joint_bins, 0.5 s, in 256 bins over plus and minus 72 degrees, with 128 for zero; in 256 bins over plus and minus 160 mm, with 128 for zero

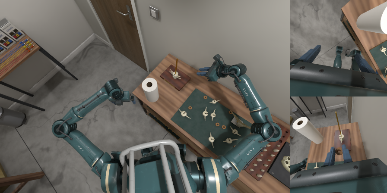R joints 92 55 -78 78 -64 64 -38, 605 -247 255, 41 63 -66, 84 -54 0, 23. L joints 118 50 -98 106 111 -98 57, 418 214 252, 0 0 -100, 0 -100 0, 110. Torso joints 250. Base. Camera 146 -31 1032, 36 14 -92, 3 -99 -14

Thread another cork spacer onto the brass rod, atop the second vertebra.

136 96 123 101 117 122 145 39 128 128 128 128 128 128 128 255 129 128 128 128
